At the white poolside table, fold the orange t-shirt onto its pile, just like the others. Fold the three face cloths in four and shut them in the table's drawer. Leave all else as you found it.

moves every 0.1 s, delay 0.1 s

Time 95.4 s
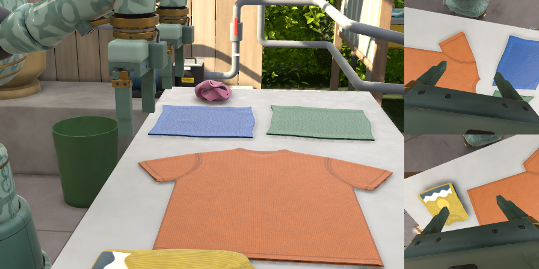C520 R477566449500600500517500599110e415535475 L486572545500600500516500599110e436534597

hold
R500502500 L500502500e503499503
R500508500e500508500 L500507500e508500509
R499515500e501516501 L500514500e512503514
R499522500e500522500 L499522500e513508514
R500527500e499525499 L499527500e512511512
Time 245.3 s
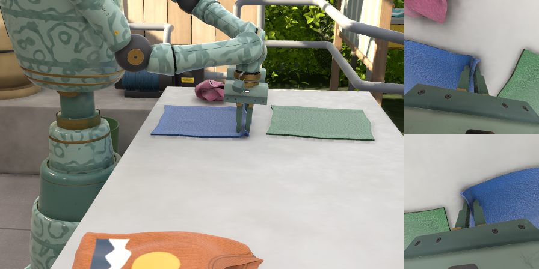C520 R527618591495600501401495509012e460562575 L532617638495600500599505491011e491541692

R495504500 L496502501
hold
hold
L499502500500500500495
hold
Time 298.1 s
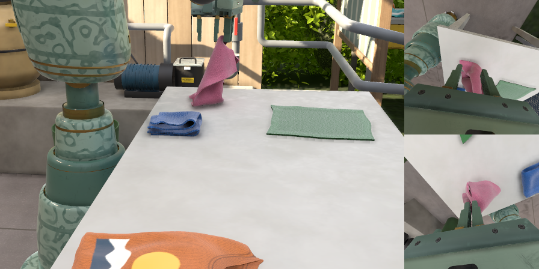C520 R519572667494600502466500406005e501524597 L505576707498596472600500491043e455516774

R520524499499498495500 L492500500
R519524499499498495500 L492501500501500500500
R518523499499498495500 L492501499
R518524499499498495500 L492500499501500500500
R518524499499499495500 L493500500
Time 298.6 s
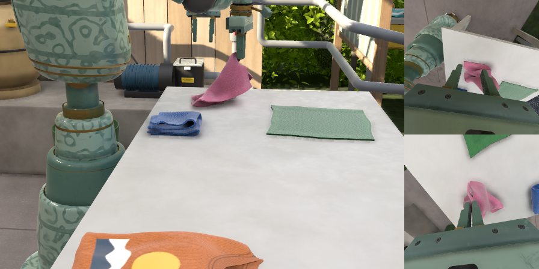C520 R530585667501600500469500405005e498530601 L501577707498596473600500491043e454516775

R516524499499499496500 L493500500501500500500
R515523499499498496500 L493500500501500500497
R514523499499498496500 L493500500
R513522499499498495500 L494500500
R512521499499498496500 L494500500501500500500
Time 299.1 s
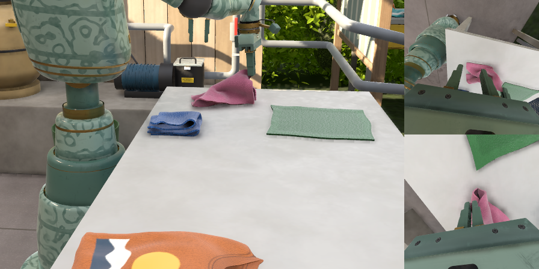C520 R538598666507600498471500404005e495533607 L497577707498597475600500491040e452516776

R511520499499499496500 L494500500
R510518499499499497500 L495500500
R509516499499499497500 L495500500
R505509500
hold
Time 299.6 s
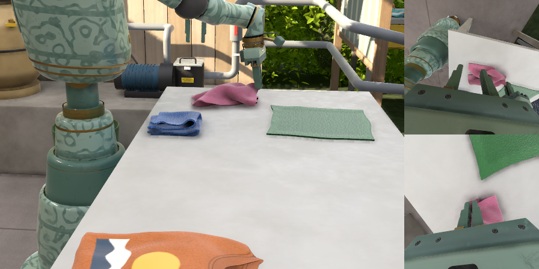C520 R543608666513599496473500404005e492535613 L495577707498597476600500491040e451515777

hold
R500500499
hold
hold
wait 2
L500504492501500499500
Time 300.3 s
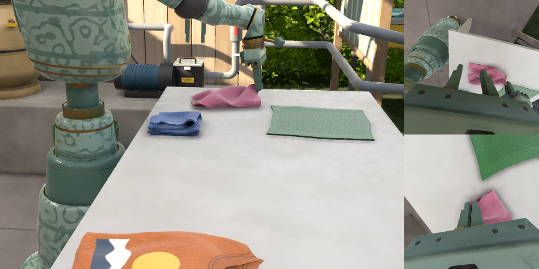C520 R543608666513599496473500404005e492535614 L495577707498597476600500491040e451515777

L500509485502500499500
L499513481502500499500
L499515481502500499500
L500516480502500499500
L500517479502500499500
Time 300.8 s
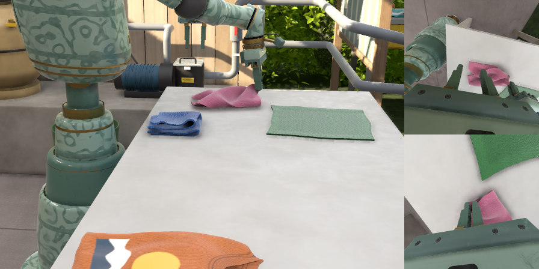C520 R544608666513599496473500404005e492535614 L495583700499598479600499491040e456519772

L500519478502500498500
L500521478503500498500
L500522480503499499500
L500523482502499499500
L500523484502500498500
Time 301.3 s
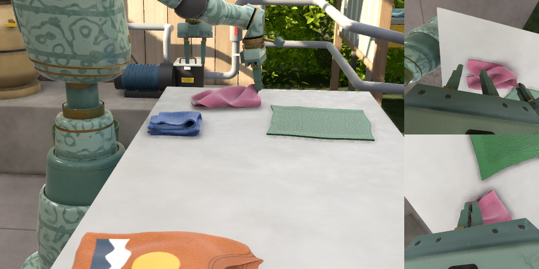C520 R543608666513599496473500404005e492535614 L495593689501599484600498491040e463527763

L500523485502500498500
L501523487502500498500
L501523490502500499500
L500521492502500499500
L500518494502499499500
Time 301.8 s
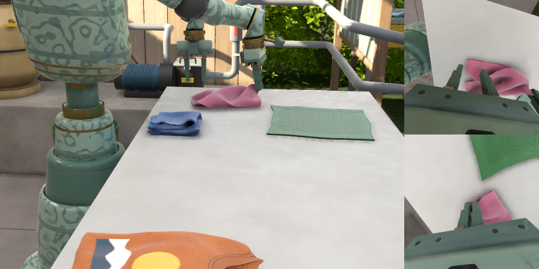C520 R543608666513599496473500404005e492535614 L496606682503599488600496491040e466535754

L500514497
L500511499
L500509500
L499509500
L499509500
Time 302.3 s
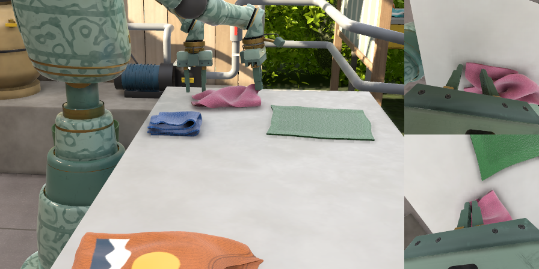C520 R543608666513599496473500404005e492535614 L496614681504599489600495492040e466539750

L500508500
L500505500
hold
hold
L499502500
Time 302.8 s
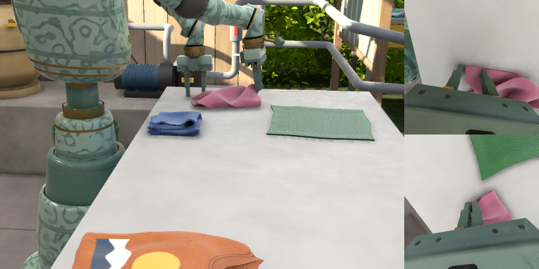C520 R543608666513599496473500404005e492535614 L496617681504599489600495492040e465541749

L499504500
hold
hold
L501503500500500500497
L502503500
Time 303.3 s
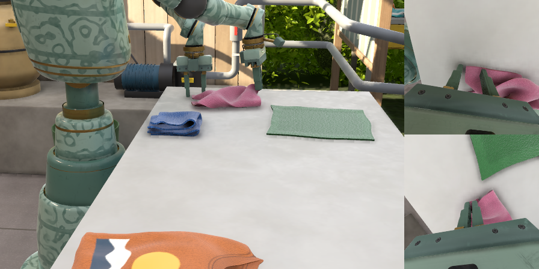C520 R543608666513599496473500404005e492535614 L496617681505599489600494492040e465541749

L503503500500500501493
L504503500500500501490
L503503500500500501492
L503503500500500500490
L503503500
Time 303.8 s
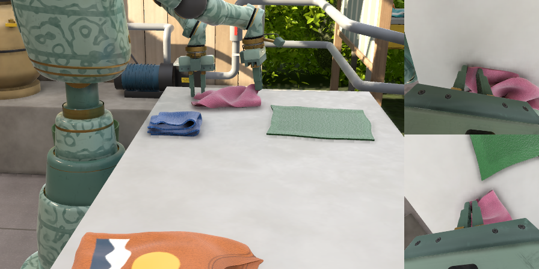C520 R543608666513599496473500404005e492535614 L498617680505599489600494492017e466541749

L502503500500500501495
L503503500
L503503500500500501496
L504503499
L503503499
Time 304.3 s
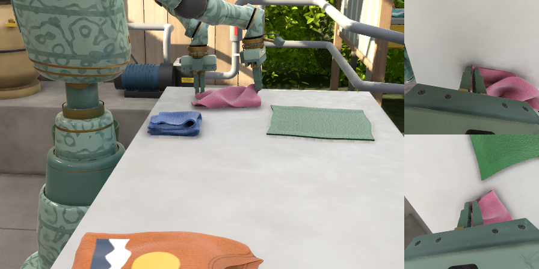C520 R543608666513599496473500404005e492535614 L500617680504599489600495492006e466541748

L503503500
hold
hold
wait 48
R500499500500499500510 L499499502
R500499500500499500523 L498496504500501502500
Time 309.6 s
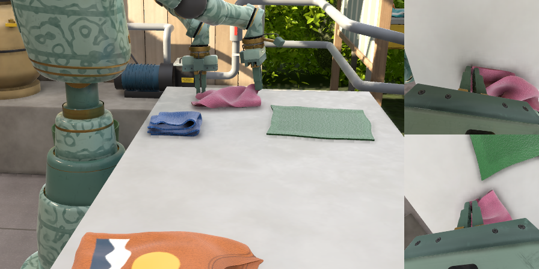C520 R543608666513599496473500404005e492535614 L500617680504599489600495492006e467541748

R500499500 L497493505
R500497500500501500500 L497491505501500502500
R499491499501504500500 L497491504501500502500
R498486498502508501503 L497491504500500503500
R496483497502510501500 L497492507
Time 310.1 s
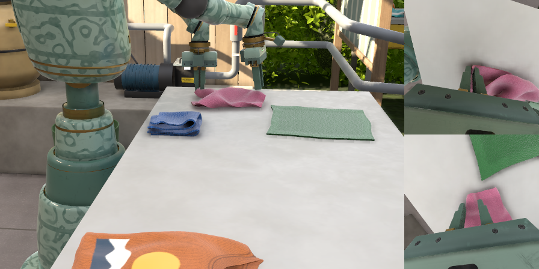C520 R543607666513599496471500404028e493535612 L499614682501599490600498491006e467538750

R494482496502511501500 L497493510
R491482495502512502500 L497494511
R488482494502513502505 L497495513499500500500
R486483493503513502500 L497495514
R483485493503514502500 L497494515499500500500
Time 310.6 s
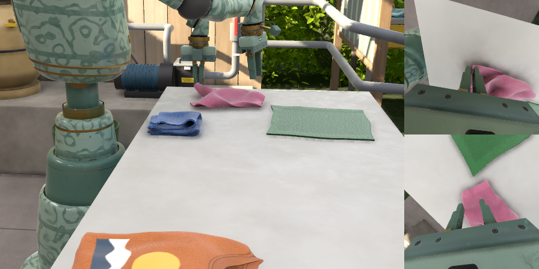C520 R540597664510599498452503412036e495534604 L498610688499599489600500491006e465536755

R480487492502514502500 L497494516
R479488492502515502504 L497495517499500500500
R478490491503515503500 L497495517
R476491491503515503500 L498496518499500501500
R475493491503515502500 L499496518
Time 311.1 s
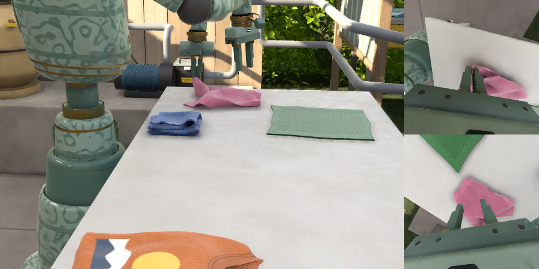C520 R530590659507600500431505428040e495536593 L496607696499599487600500491006e460532763

R474495492503516502500 L498497519499500500500
R474496492503516503500 L498498518
R474497492503516503500 L499499518499500500500
R473499493503515503500 L500499517
R474500493503515503500 L499499517499500500500
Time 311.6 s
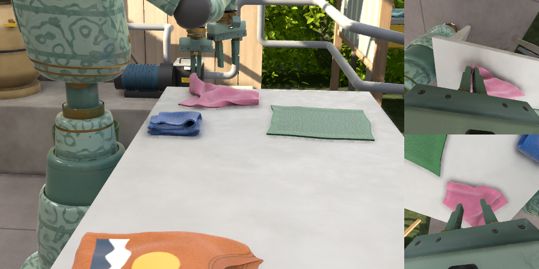C520 R517587654504600504413506451040e494537583 L495606706499599485600500491006e454529769

R474500494503515502500 L499499516
R474501494503515502500 L500499515499500500500
R475502495502514502500 L500500514
R476503495502514503500 L500500512
R477504496503513502500 L500500507
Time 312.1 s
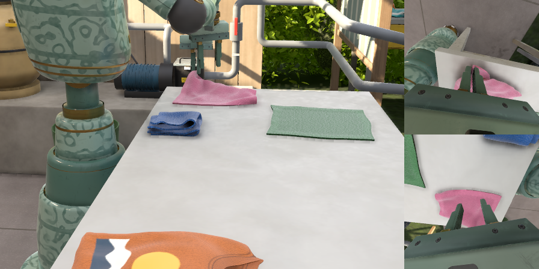C520 R503587651503600509403504477040e492539575 L495606714499599483600500491006e450527773

R478504496503513502500
R479504497502512502500
R481505498502511502500
R482505499502510502500
R485505499502509501500
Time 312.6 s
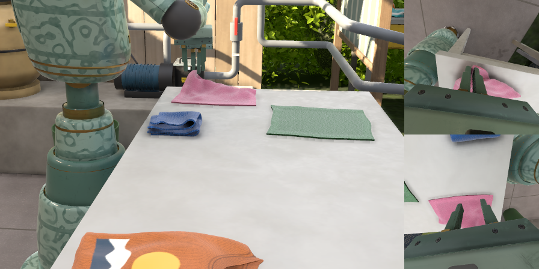C520 R492590649501599512400501500040e488542570 L495606716499599483600500491006e449526774

R490503499501506501500
hold
hold
hold
R497503505500500499500
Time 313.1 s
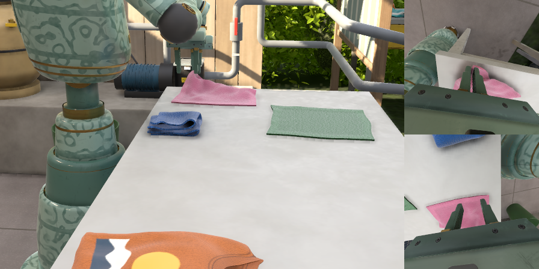C520 R488591649501599514400500510040e487543569 L495606716499599483600500491006e449526774

R494506511
R493509514499501499500
R492510515
R491512516499501499500
R491514516499502499500
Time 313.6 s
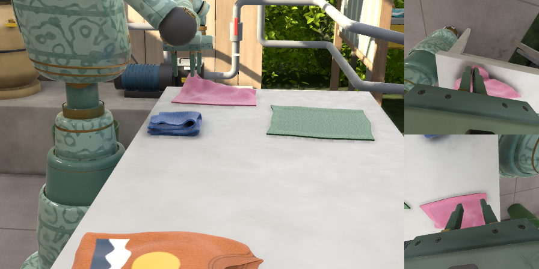C520 R485595655503599513401501511040e486546575 L495606716499599483600500491006e449526774

R492515516
R492516515499501499500 L500500500499500500500
R492517514499501498500
R493518512e489513513
R494519510500501499500
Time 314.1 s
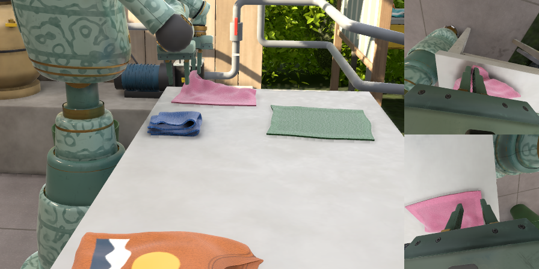C520 R480604663505599510401504513040e484551584 L496606716499598483600500491006e449526774

R495518508500501499500
R496516506499501499500
R497515504499501499500
R499512502
R500509500
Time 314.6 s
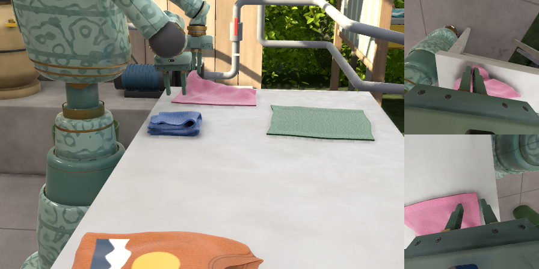C520 R478613666507599509401505515040e479556589 L496606716499598483600500491006e449527774

R500508500
R499508499
R499508500
R500507500
R500504500
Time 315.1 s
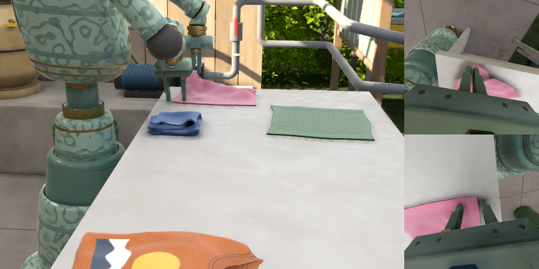C520 R478618667507599509401505515040e477557589 L496606716499598483600500491006e449527774

hold
hold
R501502499500500500497
R503502499500500500491
R504502499
R504501499500500500492
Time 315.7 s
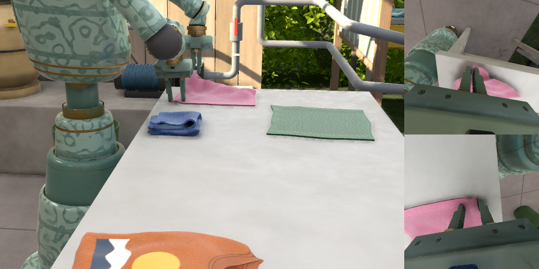C520 R479618666507599509401505515031e477558589 L495606716499598483600500491006e449527774

R504501499
R504502499500500500495
R504501499
R504501498500500500494
R504502498
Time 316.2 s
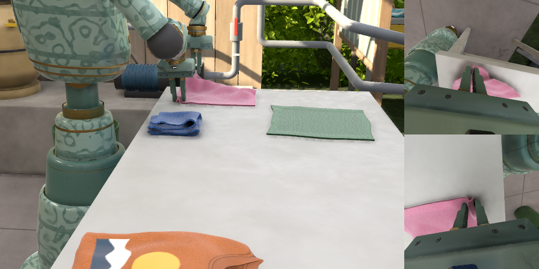C520 R481618666507599509401506515012e478557589 L495606716499598483600500491006e449527774

R504501499500501500496
R504501499
R503502499
hold
R502501498
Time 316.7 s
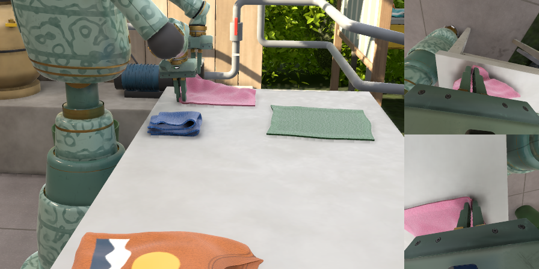C520 R482618666507599509401506515007e478557589 L495606716499598483600500491006e449527774

hold
R501502499
hold
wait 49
R500493498 L500493500
R501485498500499501500 L501486500501500500500
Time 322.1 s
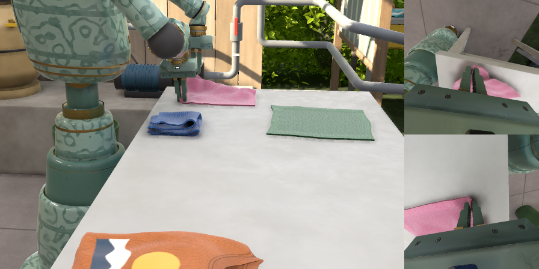C520 R483618666507599509401506515007e478557588 L495606716499598483600500491006e449527774

R502479497 L502481500
R502477496 L503480499
R502475496 L503479498
R503474495 L504479497501500500500
R504474494500499501500 L505478496
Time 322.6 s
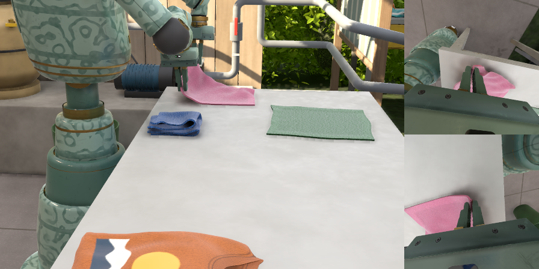C520 R484607664507599510401505515007e482553586 L497597716499599483600500491006e449522775

R506473493 L506477495
R507472492 L507477494501501500500
R508471491500500501500 L508477493
R509472490500499501500 L509477492501500500500
R510472489 L510476491
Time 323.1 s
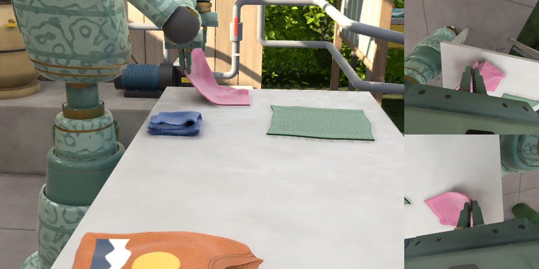C520 R487593660505599510401504514007e489545583 L500585713499599485600500491006e453518775

R510472488 L510477490501500500500
R511472488500499501500 L511477490
R512473487 L511478489501500500500
R513473487 L512478488
R513474486500500501500e506482488 L512479488
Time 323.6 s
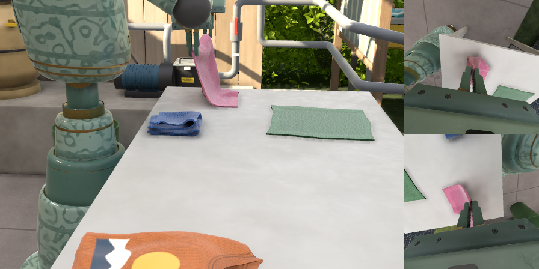C520 R493578654504599510401503512007e495535577 L506573708499599487600500491006e461513771

R514474486500499501500e505484488 L512479488501500500500
R514476485 L512480487
R514477485 L512481487
R514477486500500501500 L512481487
R513479486500499501500 L511482488501500500500
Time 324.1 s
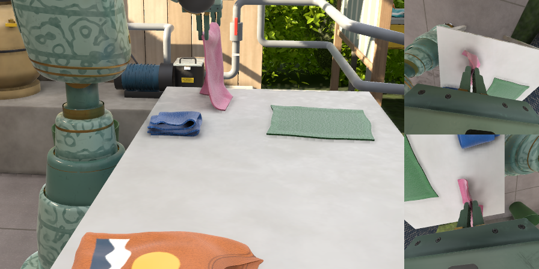C520 R501565647503599510401502511007e498525570 L512562701499599488600500491006e469507765

R513480486 L511483488
R513481486 L511484489
R513482487 L511485489
R512483488500500501500 L510486490
R511485488 L509487490501500499500
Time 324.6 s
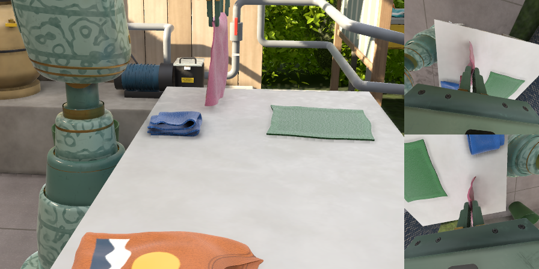C520 R508555639502599511401501510007e499517564 L519553695499599489600500491006e475502759

R509487490 L508489491
R506492493500499500500 L505493494
hold
hold
hold
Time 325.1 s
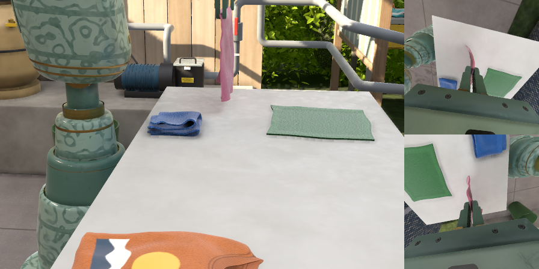C520 R513550635501599511400500509007e498513560 L522548691499599490600500491006e478499755

hold
hold
hold
R499499500
hold
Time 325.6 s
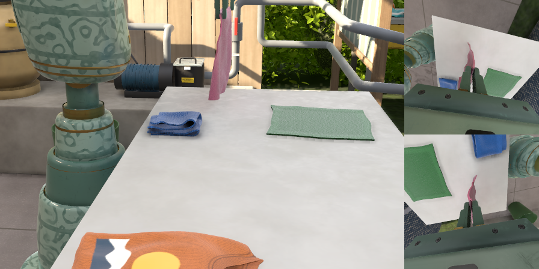C520 R513550635501599511400500509007e498513561 L522549692500599490600499491006e478499755

hold
R499500500
hold
hold
hold
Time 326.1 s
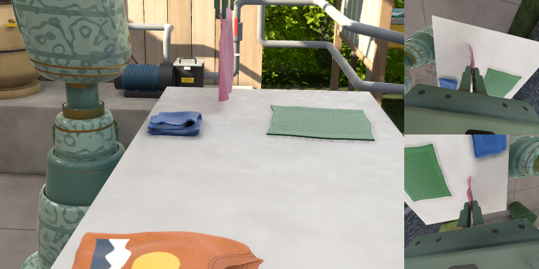C520 R512550635501599511400500509007e498513561 L522549692500599490600500491006e478499755

hold
hold
hold
hold
hold
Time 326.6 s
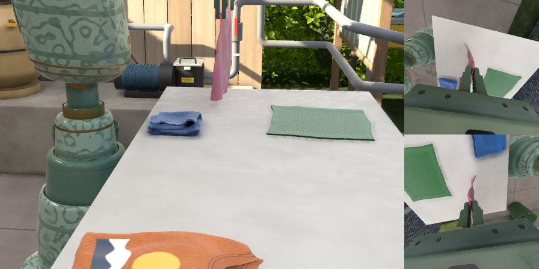C520 R512550635501599511400500509007e498513561 L522549692500599490600499491006e478499755

hold
hold
hold
hold
hold
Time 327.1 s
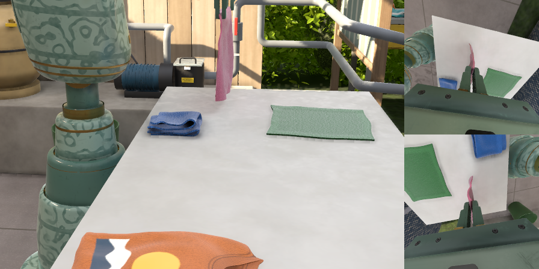C520 R512550635501599511400500509007e498513561 L522549692500599490600499491006e478499755

hold
hold
hold
hold
hold
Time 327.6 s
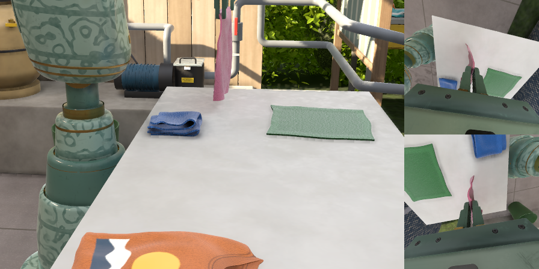C520 R512550635501599511400500509007e498513561 L522549692500599490600499491006e478499755

hold
hold
hold
hold
hold
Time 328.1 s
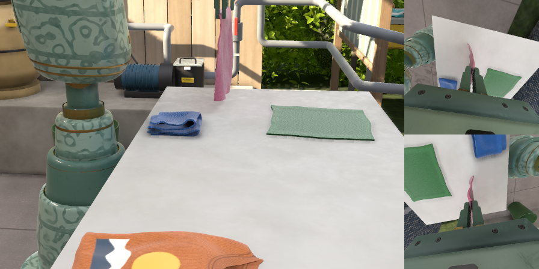C520 R512550635501599511400500509007e498513561 L522549692500599490600499491006e478499755

hold
hold
hold
hold
hold
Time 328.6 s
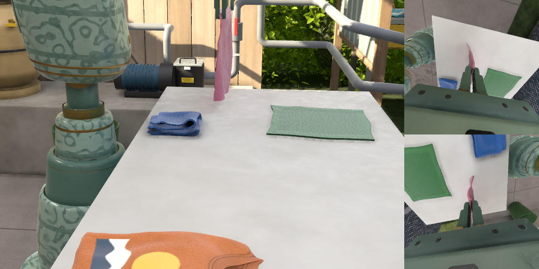C520 R512550635501599511400500509007e498513561 L522549692500599490600499491006e478499755

hold
hold
R507502499e499506501 L507502500
R513504497e499508502 L513505500500500501500
R513507497 L513508499
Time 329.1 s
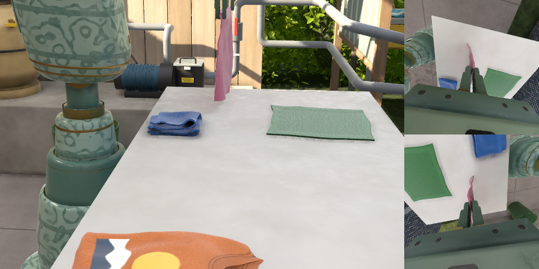C520 R513550635501599511400500509007e498514561 L523549692500599490600499491006e479499754

R509509498 L509509499
R503511500500500499500 L503510499500500498500
R498513500499501497500 L498512500500500497500
R496514500499501496500 L495513501500499496500
R493514501500500497500 L493513501499499496500
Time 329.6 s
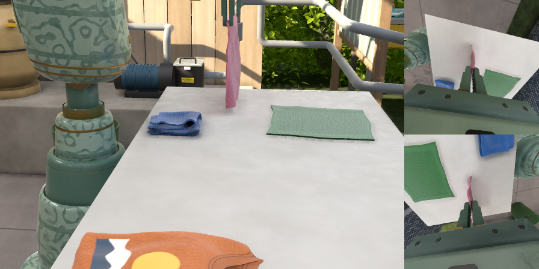C520 R517555635503599510400502510007e497518561 L527554691500599490600499491006e480503752

R489513501500500497500 L488513501499500497500
R483512502500500497500 L483512501500500497500
R480512502500500497500 L480512502500499497500
R478514502499500497500e494512499 L479513502
R478515502e494513501 L478514502499500498500
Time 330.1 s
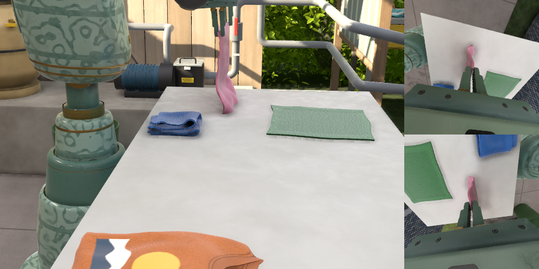C520 R511562635508599510401507510007e495523560 L520561692507599489599492492006e475507758

R478516503500501498500 L478515502500500498500
R478517503 L477517503500500498500
R478517502500500498500 L478517502
R478518502 L478517502500500499500
R478518502 L478517502500500499500
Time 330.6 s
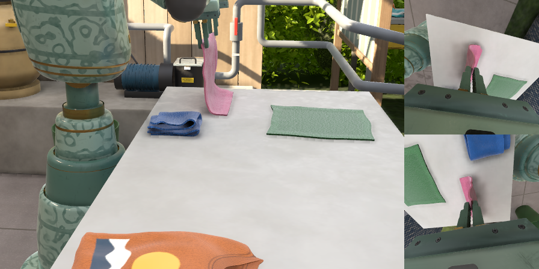C520 R499571636513599509401511511007e492530560 L509570693510599489599489492006e469512763

R480517502 L479517502
R481517502 L480517502
R482517502500500501500 L481516502500500501500
R482516502500500502500 L482515502500500502500
R483516502500500502500e490515502 L483515502500500502500
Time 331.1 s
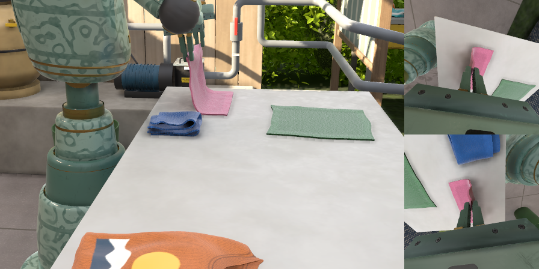C520 R489581637512599509401511511007e488537561 L498580694511599489599488492006e464518767

R483516501500499502500e489516501 L484515501500500502500
R484515501500499503500 L484515501500501504500
R485515501500500504500 L485515501501501505500
R487515502501500506500 L486514502501500506500
R488513501501499506500 L488513501501500506500
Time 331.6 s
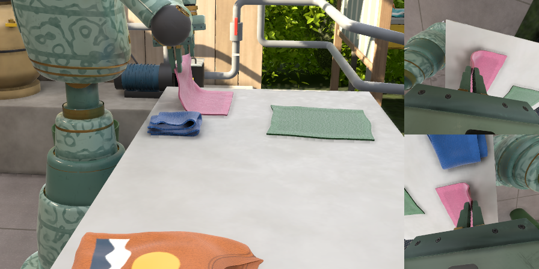C520 R480589638507599509401506510007e483544561 L490588695505599489599494491006e461522767

R492508500501499504500 L492508501
R497503500
hold
hold
hold
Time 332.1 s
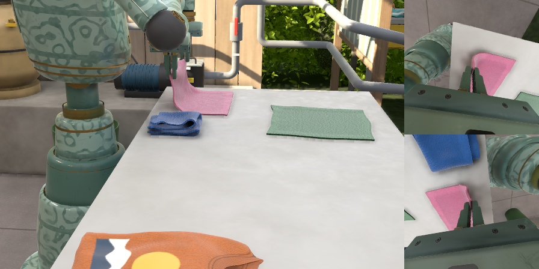C520 R477593638501599511400500509007e480546561 L487592695499600490600500491006e461524767

hold
R506500499500500502500 L505500499500501502500
R512500498500500504500 L512501498500501504500
R517501497500500505500 L516502498501500505500
R518502497500500505500 L517503498501500505500
R519504497500499505500 L518504498501501506500
